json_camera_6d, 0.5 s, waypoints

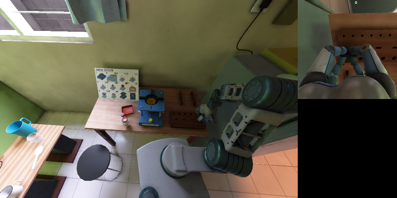R 398 142 775, 0 61 79, -65 -61 46, 14, tips 0 -15 157, 17 0 156, 0 18 157, -19 0 157. Base. Head -11 52. Camera 771, 0 -61 -79
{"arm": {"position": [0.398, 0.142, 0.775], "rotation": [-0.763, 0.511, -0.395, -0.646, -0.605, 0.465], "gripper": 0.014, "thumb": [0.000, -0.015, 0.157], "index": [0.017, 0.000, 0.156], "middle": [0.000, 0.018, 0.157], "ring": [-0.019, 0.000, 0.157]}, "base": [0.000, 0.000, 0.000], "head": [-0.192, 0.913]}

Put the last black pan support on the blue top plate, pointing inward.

{"arm": {"position": [0.323, 0.091, 0.719], "rotation": [-0.950, 0.246, -0.190, -0.311, -0.749, 0.585], "gripper": 0.000, "thumb": [0.000, -0.003, 0.151], "index": [0.001, 0.000, 0.148], "middle": [0.000, 0.000, 0.148], "ring": [-0.002, 0.000, 0.148]}, "base": [0.000, 0.000, 0.000], "head": [-0.190, 0.912]}
